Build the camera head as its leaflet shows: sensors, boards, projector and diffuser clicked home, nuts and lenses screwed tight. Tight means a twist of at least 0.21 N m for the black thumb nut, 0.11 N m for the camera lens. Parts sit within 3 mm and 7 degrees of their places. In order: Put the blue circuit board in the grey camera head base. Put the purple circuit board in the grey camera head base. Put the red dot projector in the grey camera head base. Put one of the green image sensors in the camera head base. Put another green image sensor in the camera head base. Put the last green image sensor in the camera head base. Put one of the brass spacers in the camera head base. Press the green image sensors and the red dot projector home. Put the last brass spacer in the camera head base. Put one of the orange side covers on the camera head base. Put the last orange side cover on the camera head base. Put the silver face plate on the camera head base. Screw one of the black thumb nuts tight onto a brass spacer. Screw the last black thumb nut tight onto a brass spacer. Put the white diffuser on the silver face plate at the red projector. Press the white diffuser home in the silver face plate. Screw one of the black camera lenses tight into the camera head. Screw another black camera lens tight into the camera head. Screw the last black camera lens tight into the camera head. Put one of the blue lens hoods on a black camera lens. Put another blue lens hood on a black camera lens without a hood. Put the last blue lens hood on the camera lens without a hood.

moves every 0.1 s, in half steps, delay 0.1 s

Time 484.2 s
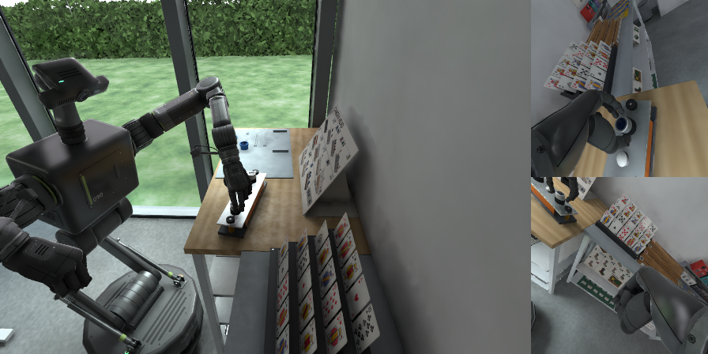C533 R398620338500600501600500499000t521544580i517548625m506543574r490540566l478539559e309602305 L470640425500600500450500587038t515480624i523427625m507427625r490460564l479460559e443573521

L501498502500408500500
L503498501500400500500l500501500
L500496500500390500500
L500498500502386499500
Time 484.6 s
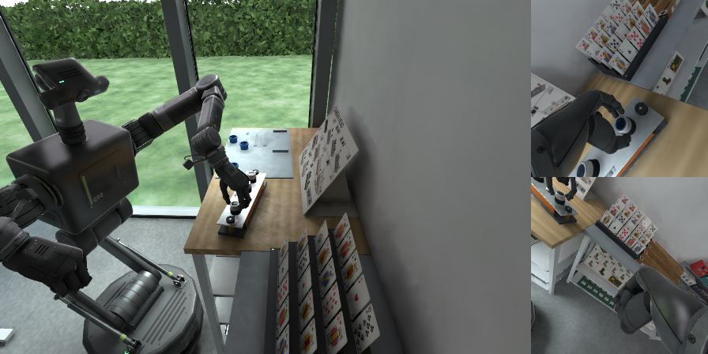C533 R398620338500600500600500499000t521544580i517548625m506543574r490540566l478539559e309602305 L470640425499600500408499539038t515480624i523427625m507427625r490460566l479461559e447570509

L498498501502384499500e513474384
L499500503502382499500
L499498503503382501500e503488391
L499500503501384502500
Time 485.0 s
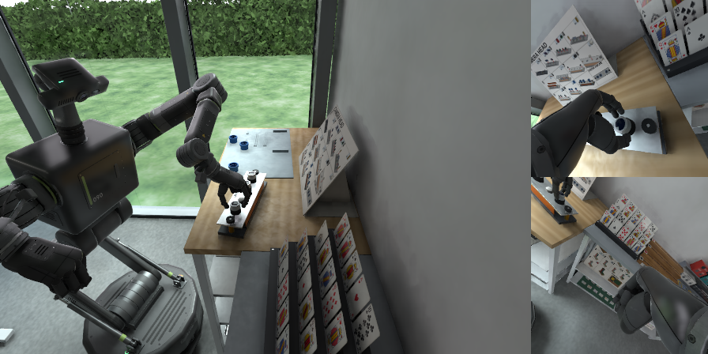C533 R398620338500600500600500499000t521544580i517548625m506543574r490540566l478539559e309602305 L470639424500600499408500461038t515480624i523427625m507427625r490460566l479461559e448567488

L497498503501382502500e492494405
L496500502501384502500
L498496501501384502500e494510430
L496498502501408502500
